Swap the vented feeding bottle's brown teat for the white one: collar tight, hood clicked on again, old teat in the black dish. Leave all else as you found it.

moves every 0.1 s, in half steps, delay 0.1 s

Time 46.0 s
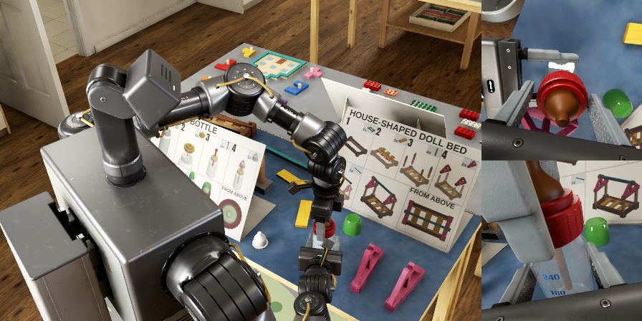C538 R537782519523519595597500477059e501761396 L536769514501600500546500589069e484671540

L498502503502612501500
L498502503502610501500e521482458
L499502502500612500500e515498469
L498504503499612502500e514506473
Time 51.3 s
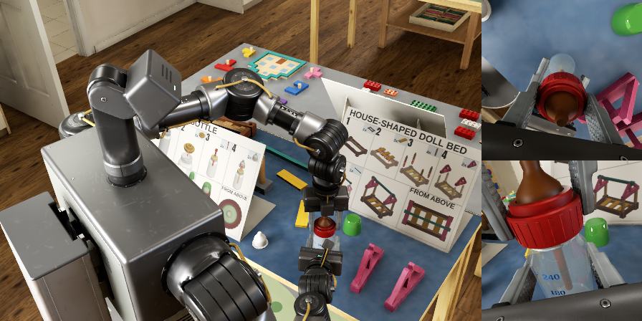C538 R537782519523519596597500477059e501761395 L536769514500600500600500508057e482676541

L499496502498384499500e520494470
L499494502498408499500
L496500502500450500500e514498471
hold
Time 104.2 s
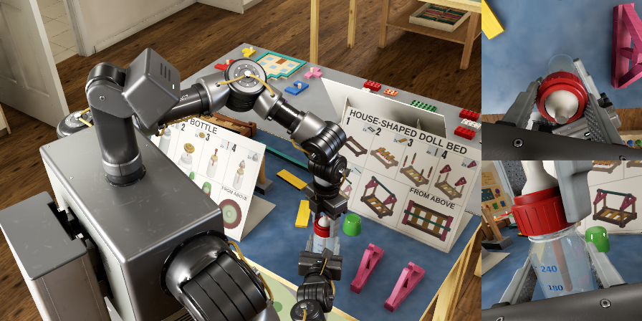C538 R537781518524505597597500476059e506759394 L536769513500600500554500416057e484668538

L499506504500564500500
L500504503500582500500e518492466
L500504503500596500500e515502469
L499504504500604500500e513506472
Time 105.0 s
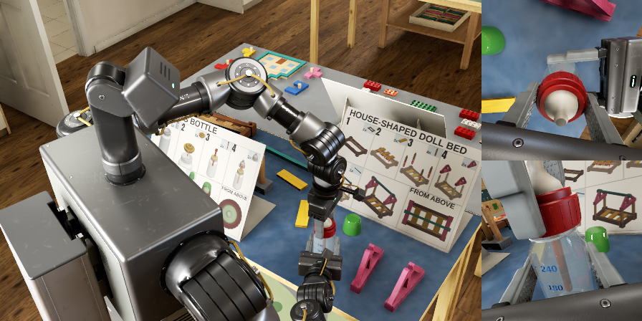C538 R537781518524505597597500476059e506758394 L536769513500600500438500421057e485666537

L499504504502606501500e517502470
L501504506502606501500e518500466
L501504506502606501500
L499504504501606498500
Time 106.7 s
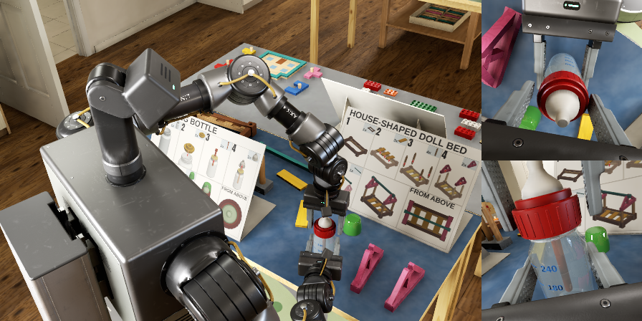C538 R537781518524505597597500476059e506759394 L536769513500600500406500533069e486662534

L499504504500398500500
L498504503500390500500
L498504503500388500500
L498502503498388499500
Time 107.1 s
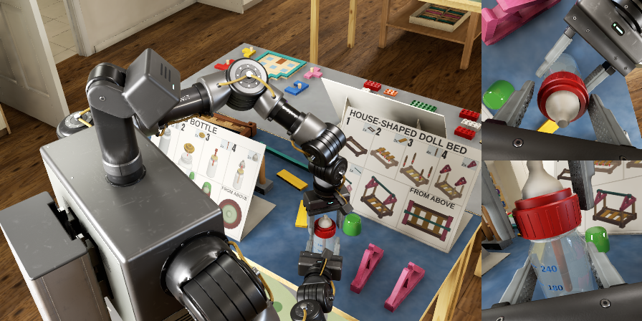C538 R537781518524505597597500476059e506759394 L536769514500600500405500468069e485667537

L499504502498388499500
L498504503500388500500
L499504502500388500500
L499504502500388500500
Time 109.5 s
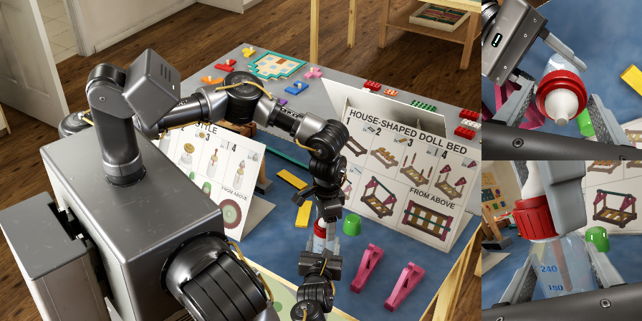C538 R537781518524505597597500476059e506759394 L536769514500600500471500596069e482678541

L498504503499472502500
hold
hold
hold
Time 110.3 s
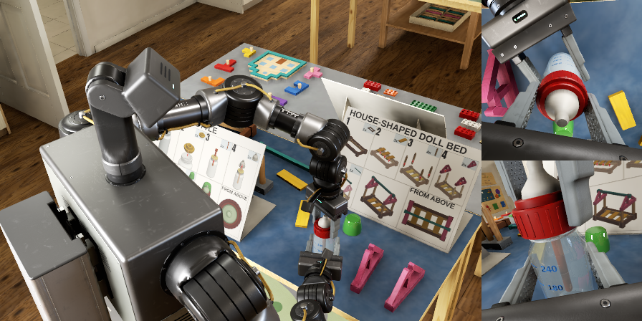C538 R537781518524505597597500476059e506759394 L536769513500600500443500582058e482680541

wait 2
L498502503500516500500
L498502503500542500500
L498504503500570500500
L498504503500592500500
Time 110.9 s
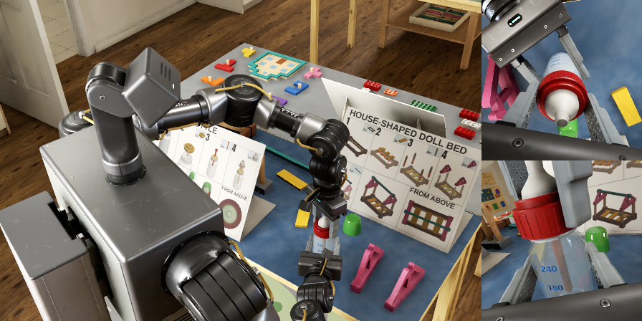C538 R537781518524505597597499476059e506759394 L536769513500600500454500589057e482680541

L498504503500606500500e524466463
L499504504500612500500
L499504504502612501500
L499504504502612501500
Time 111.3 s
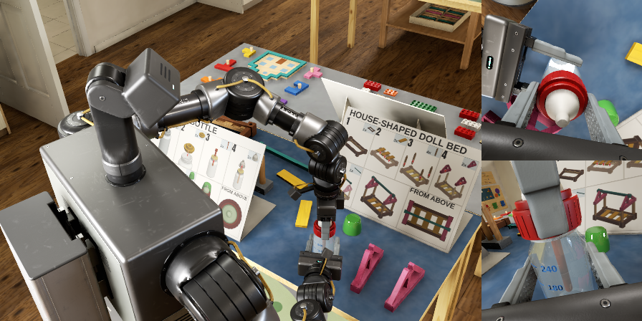C538 R537781518524505597597499476059e506759394 L536769513500600499521501598057e483674540

L499504504502612501500
L498504506500614500500
L498504506501612498500
L498504506503612500500
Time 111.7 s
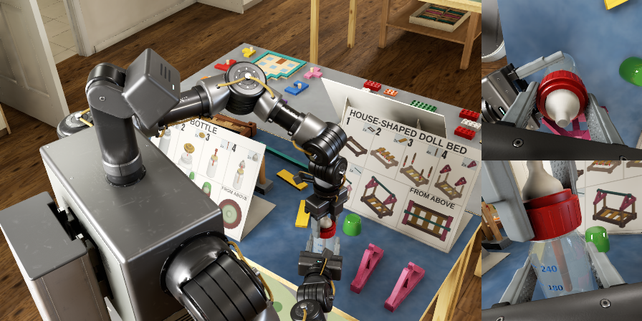C538 R537781518524505597597500476059e506759394 L536769513500600499584500554057e484669538

L501504506503612500500e518494461
L501504506502612501500e518504466
L500502507502610501500e517502470
L501502506501610498500e515496469
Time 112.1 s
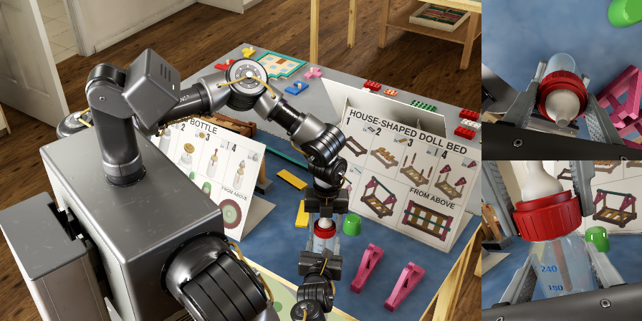C538 R538781518524505597597500476059e506759394 L536770513500600499598500479057e485667537

L501504506501612498500e515500469
L501502506503612500500e517502470
L502502507503612500500e515506469
L502502507501612498500e514502471
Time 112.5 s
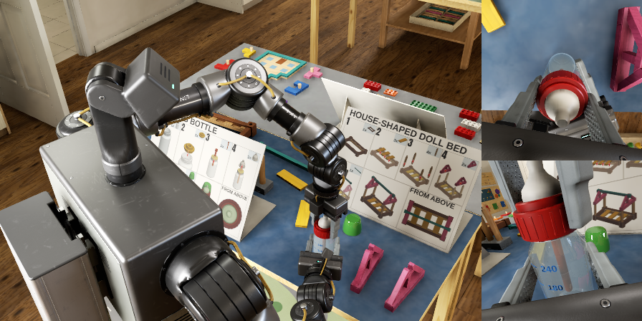C538 R538781518524505597597500476059e506759394 L536770513500600499555500416057e485667537

Re507500480 L501502506501612498500e515502469
L502502504501612498500e514504471
L502502504503610500500e516504467
L502502504501612498500e515498469
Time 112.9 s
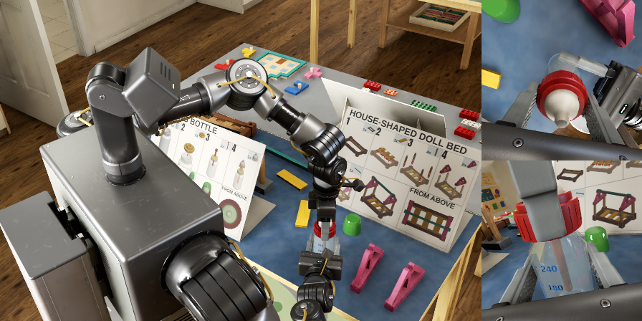C538 R538781518524505597597500476059e506759394 L536770513500600499480499402057e485667537

L500502503501612498500e514502471
L500502503501612498500e514502471
L500502503500612500500e515502466
R497512500 L500502503500612500500e515502469
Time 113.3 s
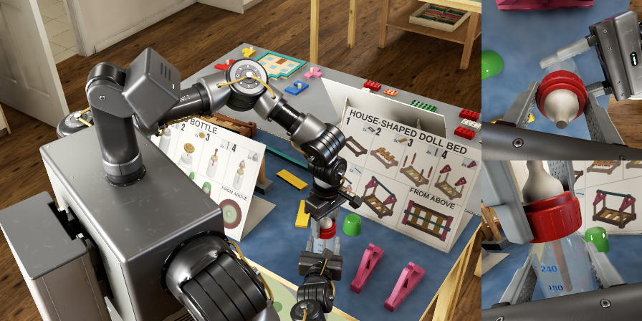C538 R538781518524505597597499476059e506759394 L536770514500600500417500444057e485667537

L500502503501612498500
L499502502501612498500
L499502502501588498500
L499502502500548500500
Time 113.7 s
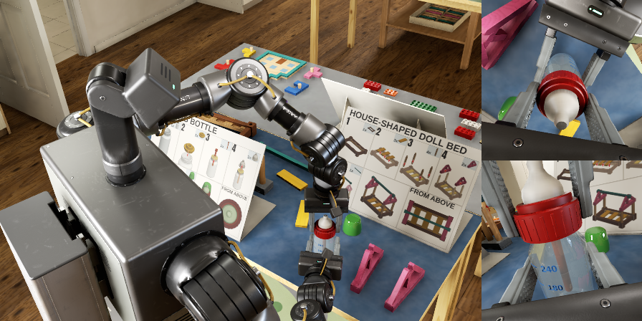C538 R538781518524505597597499476059e506759394 L536770514500600500402500519057e486665536

hold
hold
L499502502
L499502502500500500514
L499502502500500500512
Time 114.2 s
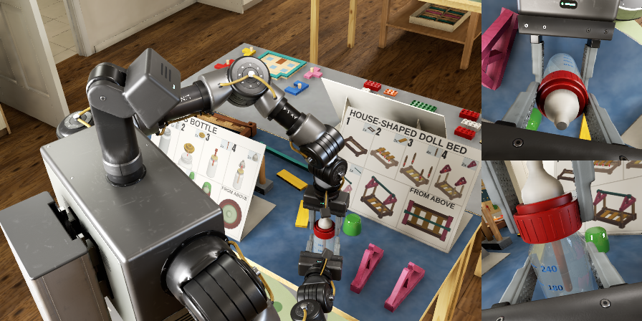C538 R538781518524505597597499476059e506759394 L536770514500600500408500539057e486663535

hold
hold
L499502504500494500500
L499502504500472500500
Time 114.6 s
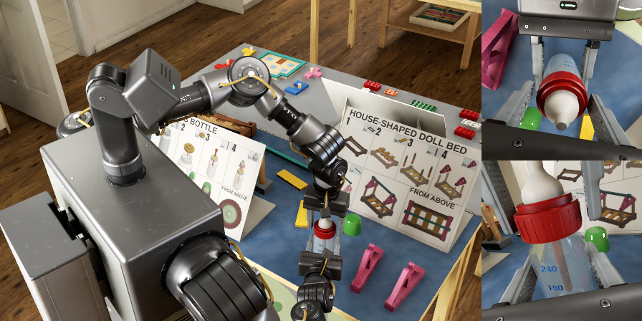C538 R538781518524505597597500476059e506759394 L536770513500600500408500539069e486663534

L498504503500444500500
L498504503500416500500
L498504503498398499500
L498504503498390499500
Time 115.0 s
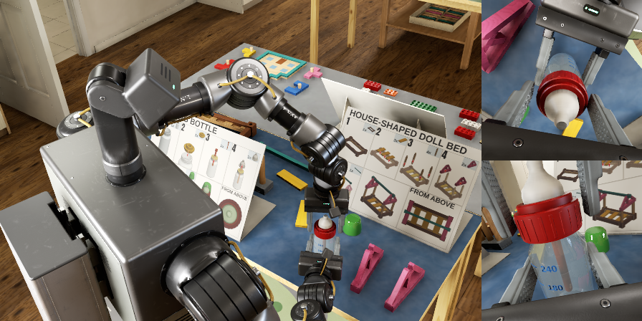C538 R538781518524505597597500476059e506759394 L536770513500600500400500506069e485666536

L498504503500390500500
L499504502500388500500
L499504502500388500500
L498504503500388500500
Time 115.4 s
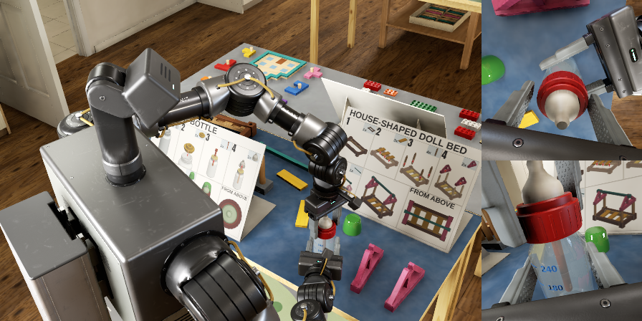C538 R538781518524505597597500476059e506759394 L536770513500600500425500434069e484672539

L498502503500388500500
L499504502500388500500e515516469
L499504502500390500500e518500466
L499504502500390500500
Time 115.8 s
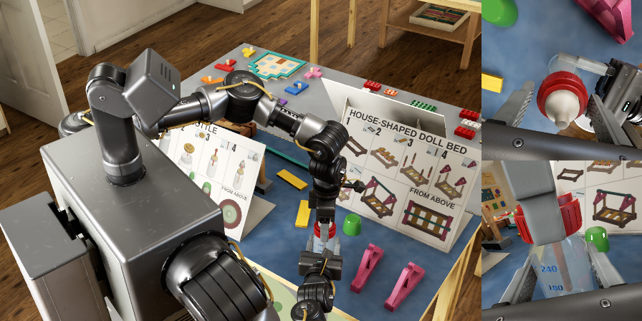C538 R538781518524505597597500476059e506759394 L536770514500600500493500400069e483677540

L498502503500388500500e515496469
L498504503498386499500e516496472
L500502503501388498500e516496467
L499502502500390500500e516500467
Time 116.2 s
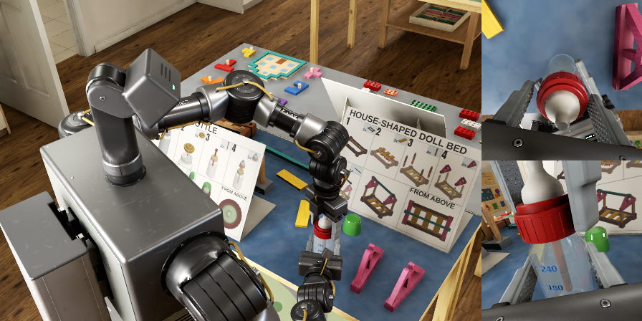C538 R538781518524505597597500476059e506759394 L536770514500600500566500425069e483677540

L498504503500388500500e516500467
L498502503498388499500e516496472
L498504503498388499500e520500470
L498504503500388500500e516502467
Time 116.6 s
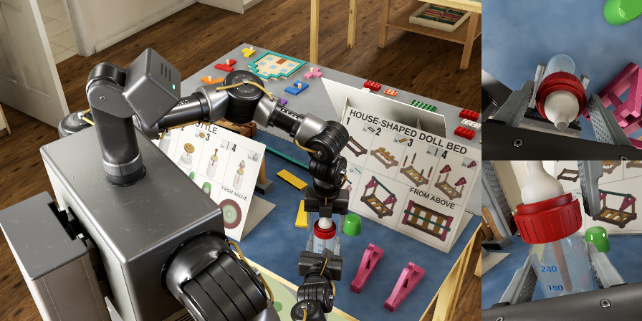C538 R538781518524505597597500476059e506759394 L536770513500600500600500492069e483677540

L498504503500386500500e519502467
L499502502500388500500e514498468
L499502502498388499500e517502470
L499502502498388499500e518498469
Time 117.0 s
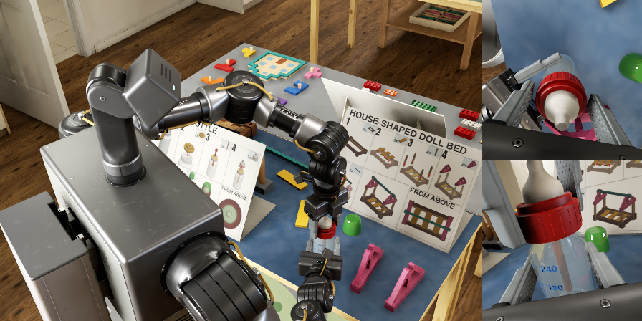C538 R538781518524505597597500476059e506759394 L536770514500600500576500564069e483677540

L498504503498388499500e521496468
L499502504498388499500e517498470
L498504503500388500500e516502467
L498504503499388502500e518506466
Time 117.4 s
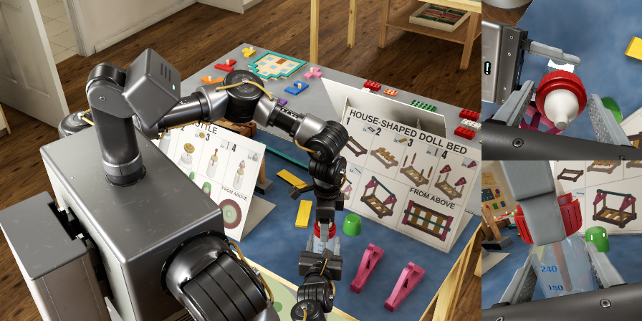C538 R538781518524505597597500476059e506759394 L536770514501600500509500600069e483677541

L499504502498396499500
L499502502498432499500
L498504503500472500500
hold
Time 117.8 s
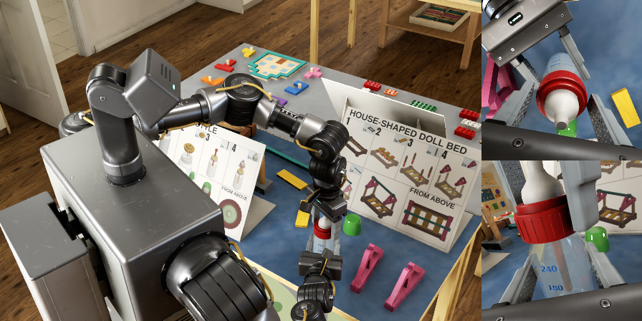C538 R538781518524505597597500476059e506759394 L536770513500600500445500583069e482679541

hold
hold
L498504503500500500476
hold
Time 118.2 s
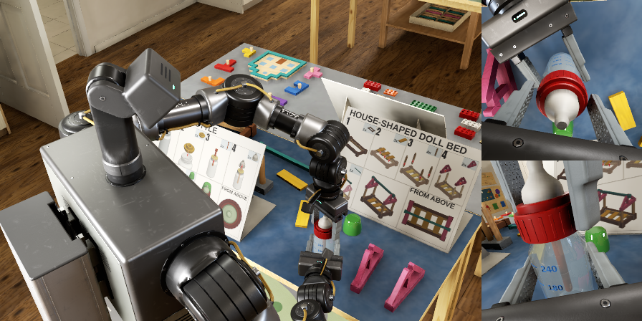C538 R538781518524505597597500476059e506759394 L536770514500600500443500582069e482680541

hold
hold
L498502503
hold
L498502503500516500500
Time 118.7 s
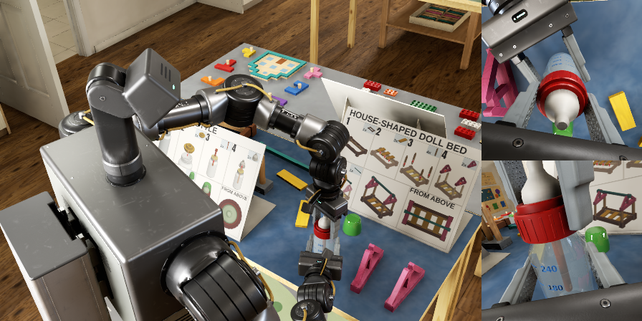C538 R538781518524505597597499476059e506759394 L536770514500600500442500582057e482680541

L498502503500542500500
L498502503500570500500
L498502503499592502500e522472464
L498504503500604503500
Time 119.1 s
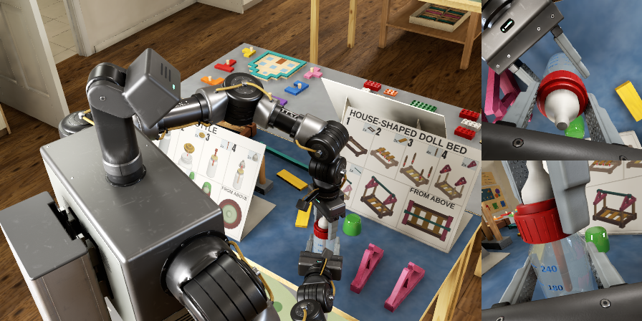C538 R538781518524505597597499476059e506759394 L536770513501600500465500594057e482678541

L498504503502608501500
L498504503502608501500
L498502503502606501500e525470456
L499502504502608501500
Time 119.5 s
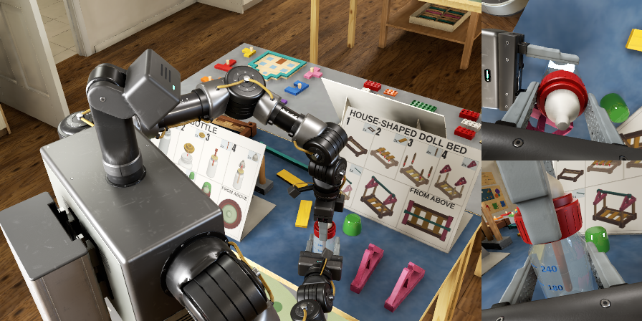C538 R538781518524505597597499476059e506759394 L536770513500600500537500593057e484673539

L498502506502608501500
L498502506502608501500
L498502506502606501500e518496466
L499502504502608501500
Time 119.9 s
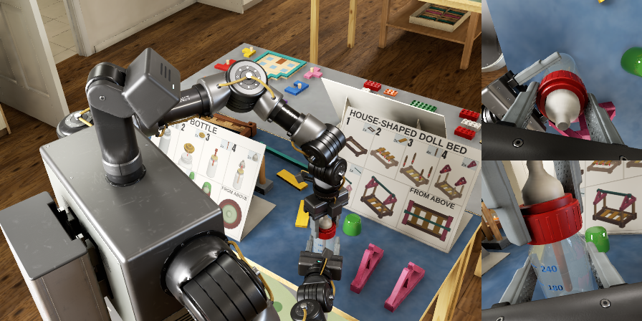C538 R538781518524505597597500476059e506759394 L536770513500600499590500543057e485667537

L498502506502606501500e518500469
L499502504503608500500e517502470
L501502506500608500500e516504472
L501502506500608500500e515502469
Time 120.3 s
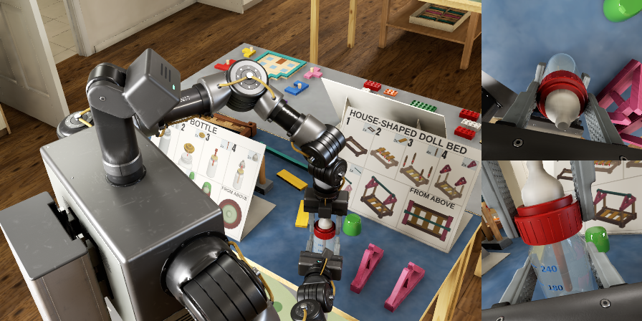C538 R538781518524505597597500476059e506759394 L536770513500600500595500470057e485667537

L501502506502608501500e518502469
L499502504503608500500e516506472
L501502506501606498500
L501502506500608500500e518496469
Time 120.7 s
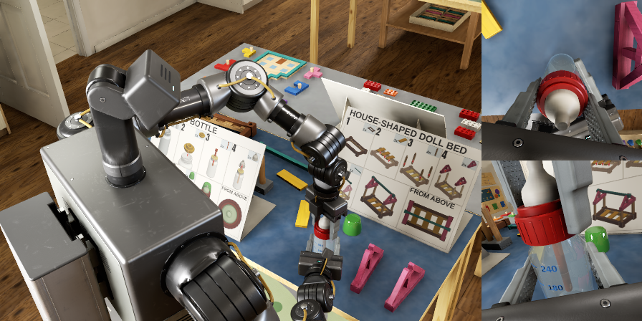C538 R538781518524505597597500476059e506759394 L536770513500600500549500413057e485668537

L501502506502608501500e518504466
L502502504503600500500
L502502504503592500500e518502469
L500502503501578498500
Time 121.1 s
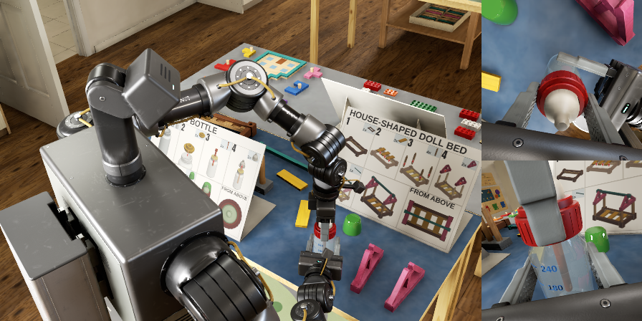C538 R538781518524505597597500476059e506759394 L536771513500600499478499402057e485667537

L500502503501564498500e513506472
L500502503501550498500
L500502503503538500500
L500502503501526498500
